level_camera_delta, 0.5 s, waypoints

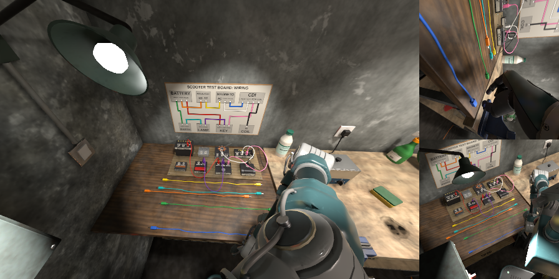R 270 675 191, 71 70 -1, 3 -2 100, 7, tips 15 31 124, 15 63 125, 6 44 74, -10 40 66, -22 39 60. Base. Camera 718, 0 66 75, 100 0 0

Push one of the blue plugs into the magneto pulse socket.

R503509485499501500499t500500500i500500500m500500499r500500500l500500500 B500500499
